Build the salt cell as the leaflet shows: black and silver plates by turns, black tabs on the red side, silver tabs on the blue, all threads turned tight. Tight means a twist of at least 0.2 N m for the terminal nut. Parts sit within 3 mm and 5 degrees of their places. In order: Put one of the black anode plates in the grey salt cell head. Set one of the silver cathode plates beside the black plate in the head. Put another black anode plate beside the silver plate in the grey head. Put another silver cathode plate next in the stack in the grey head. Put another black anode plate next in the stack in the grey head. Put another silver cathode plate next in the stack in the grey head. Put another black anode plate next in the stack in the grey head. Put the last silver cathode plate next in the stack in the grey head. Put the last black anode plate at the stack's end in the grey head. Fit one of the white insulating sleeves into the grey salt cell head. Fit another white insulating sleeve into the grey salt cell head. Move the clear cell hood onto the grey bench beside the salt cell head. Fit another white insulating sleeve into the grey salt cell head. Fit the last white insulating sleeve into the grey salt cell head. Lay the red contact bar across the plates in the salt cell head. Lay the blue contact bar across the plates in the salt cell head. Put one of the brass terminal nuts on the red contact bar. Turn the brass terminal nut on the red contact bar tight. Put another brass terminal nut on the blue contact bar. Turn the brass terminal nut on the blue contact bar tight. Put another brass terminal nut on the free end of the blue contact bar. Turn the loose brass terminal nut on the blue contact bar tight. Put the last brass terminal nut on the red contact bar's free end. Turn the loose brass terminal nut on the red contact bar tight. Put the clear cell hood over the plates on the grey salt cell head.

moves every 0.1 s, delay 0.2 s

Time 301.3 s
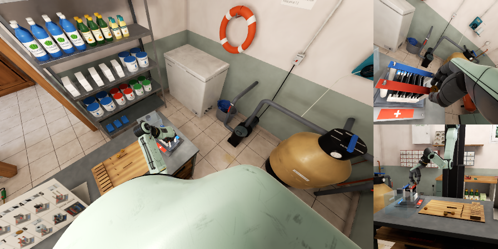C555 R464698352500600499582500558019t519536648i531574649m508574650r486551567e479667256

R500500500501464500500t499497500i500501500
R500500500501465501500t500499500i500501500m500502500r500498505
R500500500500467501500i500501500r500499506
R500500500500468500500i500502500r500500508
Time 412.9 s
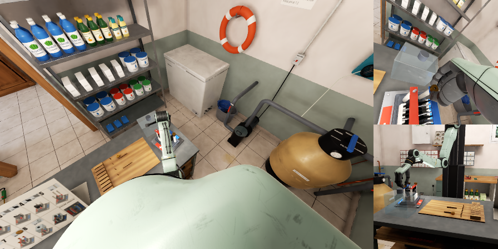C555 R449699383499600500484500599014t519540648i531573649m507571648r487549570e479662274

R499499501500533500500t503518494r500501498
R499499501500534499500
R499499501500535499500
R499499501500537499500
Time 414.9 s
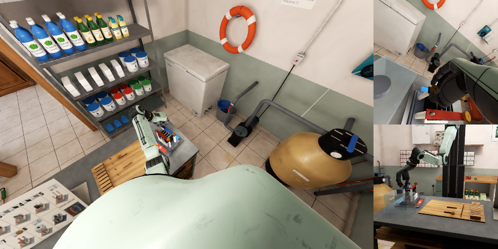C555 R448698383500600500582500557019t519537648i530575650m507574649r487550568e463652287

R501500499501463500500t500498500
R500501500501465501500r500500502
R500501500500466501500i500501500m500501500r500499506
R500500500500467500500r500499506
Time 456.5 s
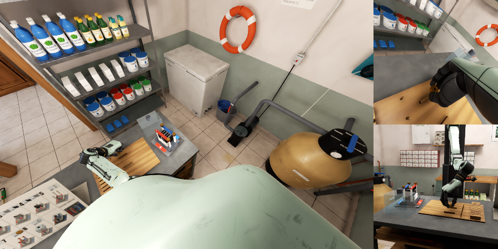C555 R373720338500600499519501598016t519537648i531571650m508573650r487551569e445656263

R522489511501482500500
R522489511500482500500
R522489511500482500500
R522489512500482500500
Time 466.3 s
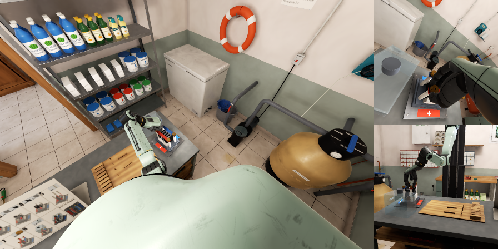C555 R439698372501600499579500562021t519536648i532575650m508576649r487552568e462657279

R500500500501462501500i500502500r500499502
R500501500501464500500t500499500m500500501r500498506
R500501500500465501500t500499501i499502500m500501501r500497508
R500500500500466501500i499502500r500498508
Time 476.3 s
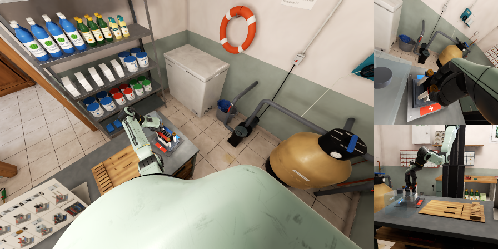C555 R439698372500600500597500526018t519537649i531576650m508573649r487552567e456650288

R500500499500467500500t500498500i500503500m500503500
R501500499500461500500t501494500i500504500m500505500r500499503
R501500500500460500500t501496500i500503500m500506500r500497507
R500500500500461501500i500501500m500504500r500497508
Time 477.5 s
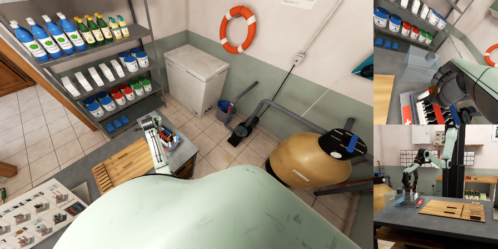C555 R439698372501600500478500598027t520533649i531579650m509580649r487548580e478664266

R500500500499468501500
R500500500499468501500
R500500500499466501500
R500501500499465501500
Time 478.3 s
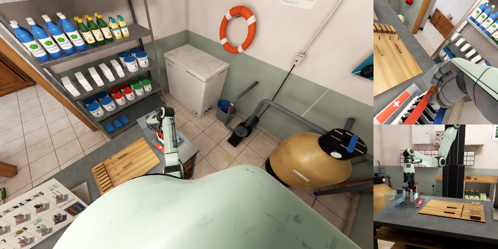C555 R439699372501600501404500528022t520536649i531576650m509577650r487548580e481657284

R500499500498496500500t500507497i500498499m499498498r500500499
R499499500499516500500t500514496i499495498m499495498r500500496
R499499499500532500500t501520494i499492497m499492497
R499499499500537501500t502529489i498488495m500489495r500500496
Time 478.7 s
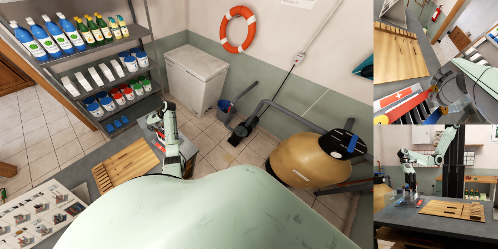C555 R439699372501600500401501514018t521537649i531574650m508575649r487548579e481654289

R498499500500537501500t504529489i498487496r500500497
R498499500500536500500t505527490m500489496r500500497
R498499500501535500500t505526490i498489496m499490496r500500497
R498499500501533500500t505525491i498490496r500501497
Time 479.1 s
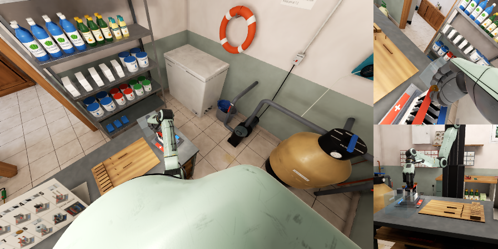C555 R439699372500600499428500569013t518540648i531572649m508573648r487549574e481662274

R498499501500532500500t505522492i498491497m499492497r500501497
R498499501500532500500t505520493i498492497m500493497r500501497
R498499501501533500500t505519494i498492498r500501497
R499499501501533499500t505519494
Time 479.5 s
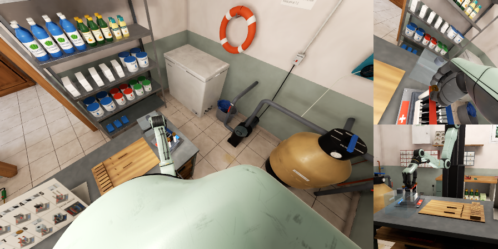C555 R439699372500600499469500595013t518540648i531572649m507572648r487550570e479664267

R499499501500533499500t505518494i498492498m500494498r500502498
R499499501500534500500
R499499501500535500500t504517495i498493497m500495498
R499499501500535499500t504516495
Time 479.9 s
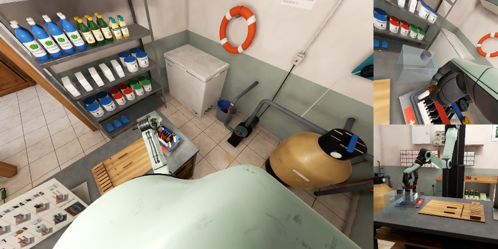C555 R439699372500600500519500598014t520540648i531573650m508573649r487552567e474664267

R499499501500537499500
R499499501500539500500t504517495
R500499501500540500500t504518494i498491497m500494497
R500499501499541499500t504519494m500493497
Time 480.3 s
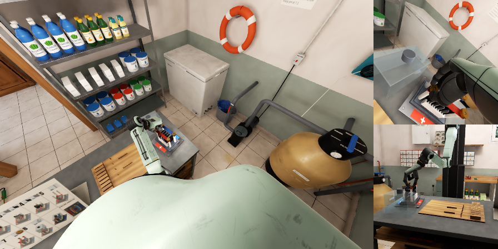C555 R439699372500600500563500578014t520540648i531573649m508572649r487552567e468661272

R500499501499541499500
R500499501499532499500t503520493i499490497
R501498501499515499500
R501498500500504500500
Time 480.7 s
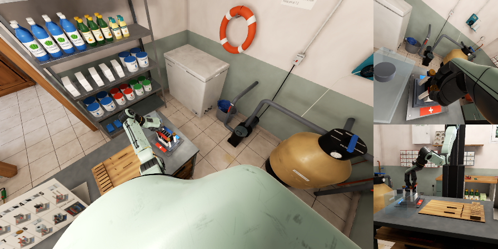C555 R439699372500600500597500525014t520540648i530573649m508572648r487552567e456650288

hold
hold
R501499501500498500500t502510498i499495499m500497499
R501499501500496500500t499500500i499500500m500499500
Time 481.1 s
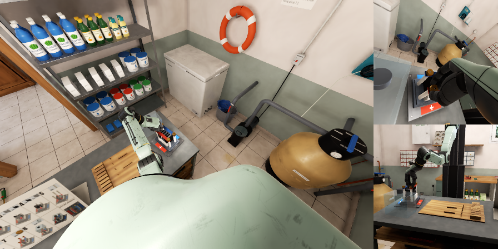C555 R439699372500600500598500522014t520540648i531573649m508572648r487552567e456649288

R501499500500496500500t500499500i500501500m500501500
R501499500500493500500
R500500501500480500500t500500499i500501500m500502500
R500500500500466500500i500502500
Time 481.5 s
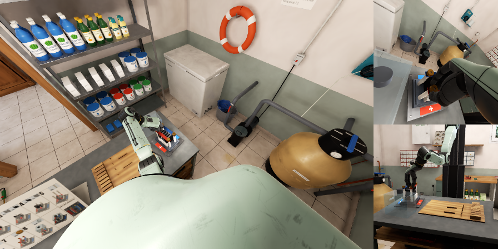C555 R439698372500600500596500528017t520537649i531574650m508573649r487552567e456650288

R500500499500461500500t500498500i500504500m500503500
R501500499500460500500t500498500i500502500m500503500
R501500499501460500500i500501500
R500501500501462500500t500498500i500501500m500501500r500498504
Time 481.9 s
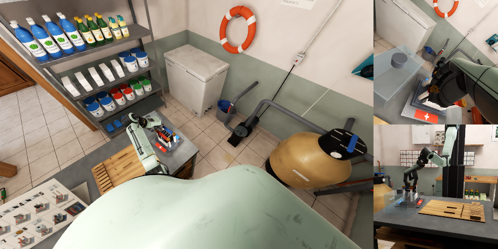C555 R439698373500600499565500576022t520535648i531577650m508577649r487552567e466659275

R500501500500465501500m500501500r500498506
R500500500500466501500i500502500r500499507
R500500499500467501500r500499507
R500501499500468501500r500499506
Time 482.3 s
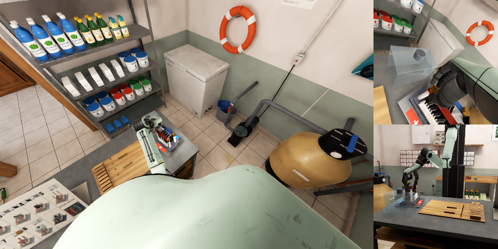C555 R439698372501600500514500599025t520534648i531578650m508578649r487550573e474664267

R500500500500468501500r500499505
R500500500500468501500
R500501500500468501500
R500501500500468501500
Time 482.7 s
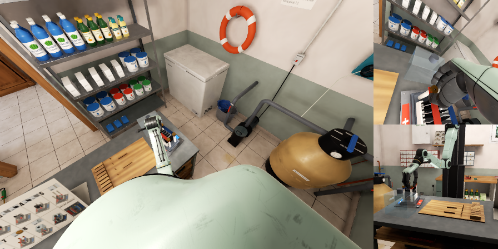C555 R439698372501600500471500596026t520534648i531579650m508579649r487549579e478664266

R500500500499467501500
R500500500499466501500
R500500500499465501500i500501500m500501500
R500500500499463500500t500503500i500497500m500498500
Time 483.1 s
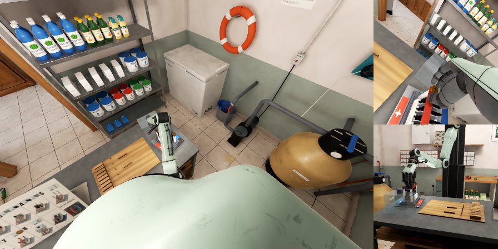C555 R439698372501600500429500570026t520534648i531579650m508579649r487549580e481663272

R500500500499462500500t500504500m500496500
R500500500499464501500i500496500
R500499500499479501500t499499500i500496500m500496500
R499499500499498500500i500496501m500496501
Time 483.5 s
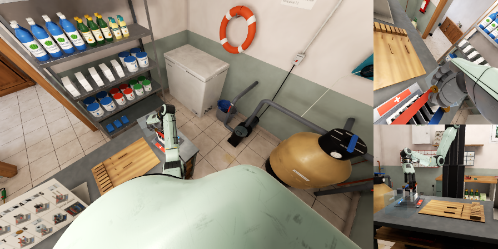C555 R439699372500600501401500515021t520536649i531576650m508575649r487549580e481655288

R499500499499518500500t500501499i499501500m500501500
R500500499499532500500t501514496i499496498m500497498r500500498
R500500498500537500500t503527492i498489496m500490495r500500496
R499500499500537500500t504534488i498485495m499485494
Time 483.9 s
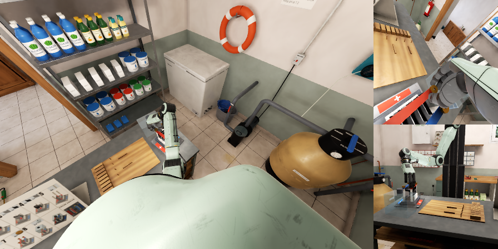C555 R439699372500600500404500528020t519535648i531574650m508574650r487549580e482656287

R498499500500536500500m499485494r500500496
R498500500501534500500t505529489m499487494r500500497
R498500500501533500500t505527490i497488496m500489495r500500497
R498500501501532500500t505524491i498489496m500491496r500501497
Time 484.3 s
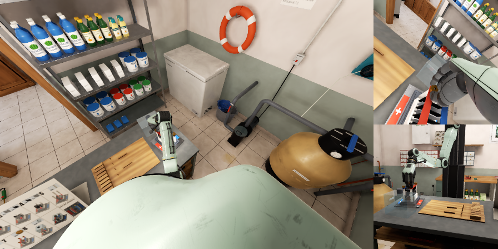C555 R439699372500600500438501578013t518540648i531572649m507571648r487549574e480663271

R498500501500532500500t505522493i498490497m501492497r500501497
R499500501500532500500t505520493i498491497m501493497r500501497
R499500501501533500500t504518494i498492497r500501497
R498500501501533499500t504516495i498493497m500494497r500501497
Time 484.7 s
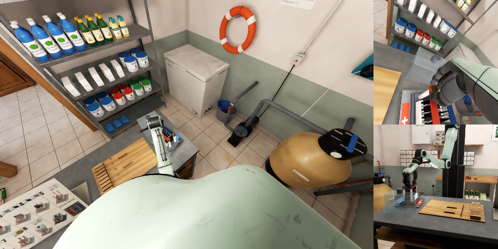C555 R439698372500600499482500598013t519540648i531572649m508572649r487550571e478665266

R498500501500533499500i498493498
R499500501500535500500r499501499
R499500501500536500500t504517494i498492497
R499500501499537499500t504518494
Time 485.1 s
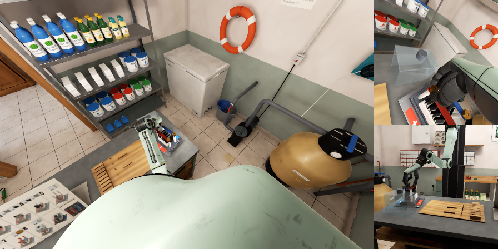C555 R439698372499600500533500594014t519539648i531573650m508572649r487551568e472663268

R499500501499539499500
R499500501500540499500t504521494i498490497m499492497
R500499501500540499500t504522492i498489496m499491496
R500499501499540500500
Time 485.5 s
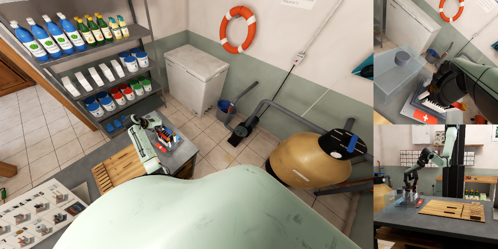C555 R439699372500600500575500566014t519540648i531573649m508572649r486552568e465659275

R501499501499530500500
R501499501499514499500t504520493
R501499500i498489497
hold
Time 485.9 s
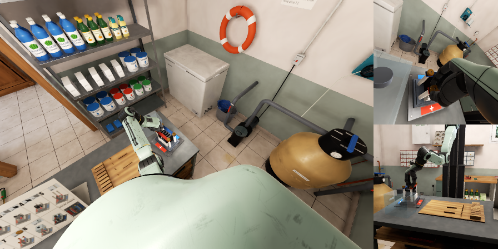C555 R439699372500600500597500522013t519540648i531573649m507572649r486552568e456649288

Ri498490497m500492497
R501499500500499500500t502510497i499495498m500496498
R501499500500497500500t499500500i500500499m500501500
R501499500500496500500t500499500i500501500
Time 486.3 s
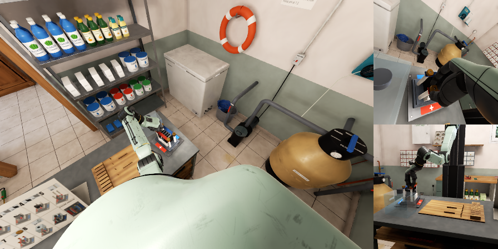C555 R439698372500600500597500523014t519540648i531573650m507572649r486552568e456649288

R501500500500495500500i500501500m500501500
R501500500500486500500t500500499i500501500m500501500
R500500500500471500500t500500499i500502500m500502500
R500500500500462500500t499498500i500503500m500503500
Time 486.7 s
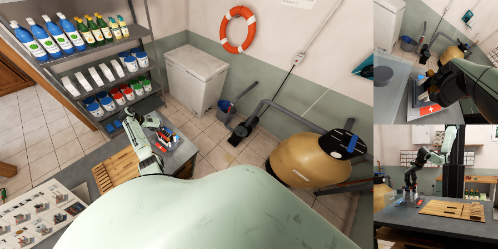C555 R439698372500600500594500535018t519537648i531574649m507574649r486552568e458651285

R501500499500460500500i500501500m500503500
R501500499500460501500t499499500m500502500
R500500500501461501500t500499500i500501500r500498504
R500501500501464500500m501501500r501497507
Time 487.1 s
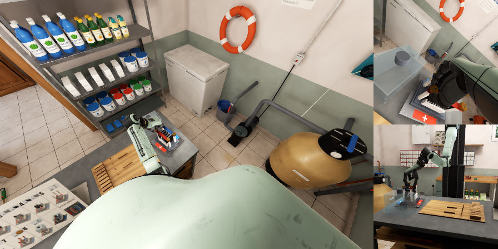C555 R439698372500600499558501582023t519535648i531576649m507577649r486552568e467660273

R500501500500465500500t501499501i500502501m501502501r501497508
R500500500500466501500t501499501r500499507
R500500500501467501500r500500505
R500500500500468501500i500501500
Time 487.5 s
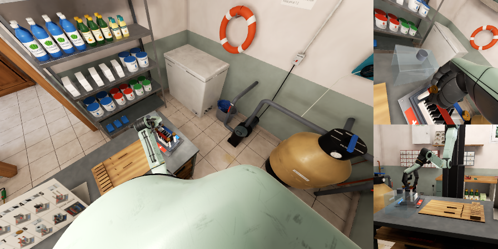C555 R439698372501600499513500599025t519534648i531578650m508578649r487548575e473663268

R500500500500468501500r500500502
R500501500500468501500
R500501500499468501500
R500500500499468501500
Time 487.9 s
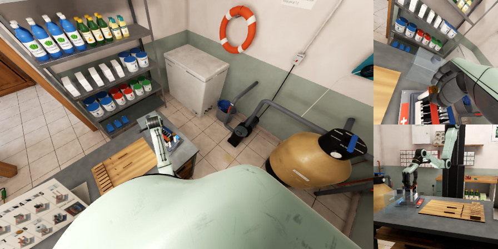C555 R439698372501600500458500591027t519533649i531579650m508579650r486548579e479664267

R500500500500467501500
R500500500499465501500
R500499500499464501500t500503500i500497500m500498500
R500500501499462501500t500506500i500494500m500495500
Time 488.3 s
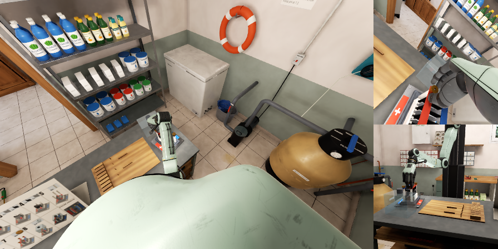C555 R439699372501600501419500559027t519533649i531579650m508579650r486548580e481661276

R500500501499461500500
R500499500499473500500t500501500i500495500m500495500
Rt500505498i500498499m500500499
R499499499499510500500t501512496i499495498m500497498r500500497
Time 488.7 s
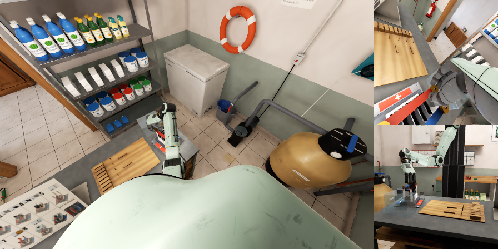C555 R439699372500600501401500511019t520536649i531574650m508574650r486548580e481654289

R499499499499528500500t502519494i498493497m500495497r500500496
R499499499500537500500t503522493i498491497m500492497
R499499500501537500500t504525491i498489496m500491496r500500497
R499499500501536501500t504525491i498488496r500500497
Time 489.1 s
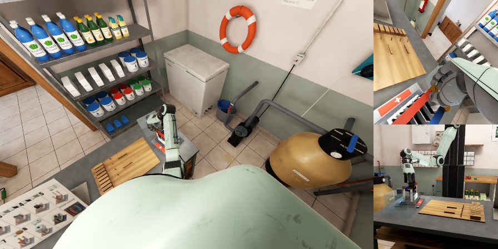C555 R439699372501600499410501543015t519539648i530574650m508573649r486548576e481659281

R498499500500535500500m499491496r500500497
R498499500500534500500t504524492r500501497
R498499500501533500500r500501497
R499499500501532500500t504523492m500492497r500501497
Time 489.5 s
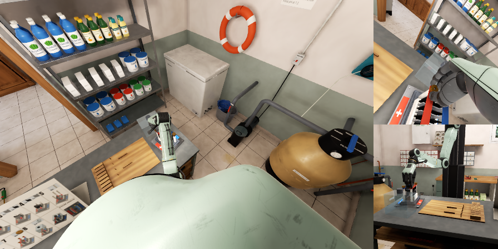C555 R439699372500600499444501583014t519539648i530573650m507572648r486549572e480664270

R499499501501532500500t504522493r500501497
R499499501501532499500
R499499501500533499500t503521493i499489496m500493497r500501498
R499499501500534500500t503520494i499490497r500502498
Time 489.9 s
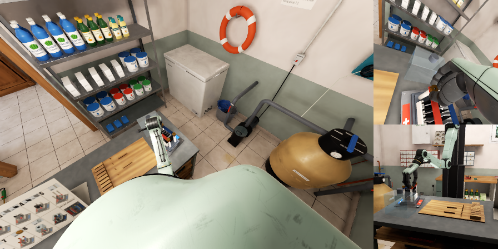C555 R439699372500600500484500599014t519539648i530574650m508572648r486550569e478665266

R499499501500534500500t503519494m500494497
R499499501500535499500
R499499501500536499500t502518494i498491497
R499499501500538499500m500494498
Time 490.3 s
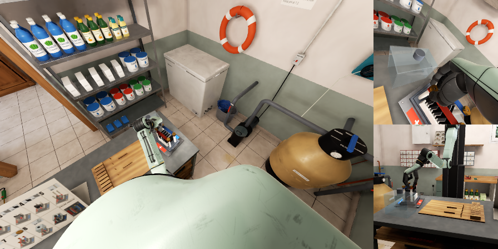C555 R439699372499600500541500591015t520539648i531573650m508572648r486552567e471662269

R499499501500540499500t502517495
R500499501500541499500
R500499501500541500500
R500498501499536500500
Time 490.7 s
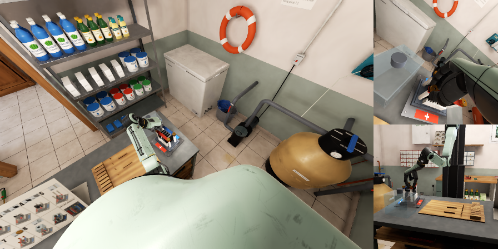C555 R439699372500600500581500559015t519539648i531573650m508572649r486552567e463658277

R500498500499520499500t503517495
hold
R501498500t503516495i498492497
Rm499494497
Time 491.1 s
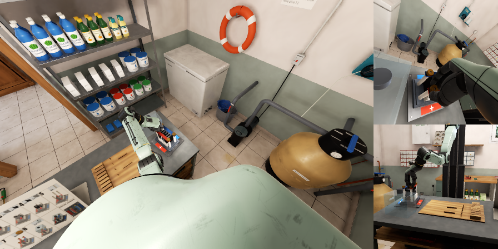C555 R439699372500600500598500522015t519539648i531573650m508572649r486552567e456649288

hold
Rt502515496i499492498m500495498
R501498500500499500500t501507498i500496499m500498499
R500499500500497500500t500499500i500501500m501500500
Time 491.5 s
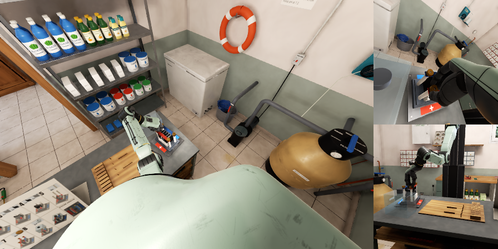C555 R439699372500600500598500522015t520539649i531574650m508572649r486552567e456649288

R500499500500496500500m500501500
R500499500500495500500m500501500
R500500500500484500500t500499500i500501500m500501500
R500501500500469500500t500499500i500502500m500502500
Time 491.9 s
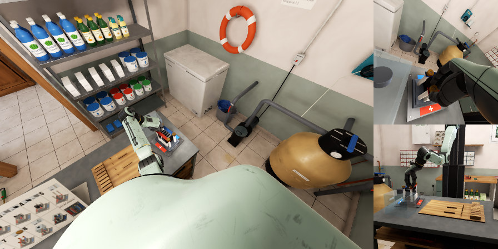C555 R439698372500600500596500528019t520537649i531575650m508573649r486552567e456650287

R500500499500461501500t500496500i500504500m500504500
R501500499501460501500t500497500i500502500m500504500
R501500500501461500500
R500501500500462500500i500501500r500498505
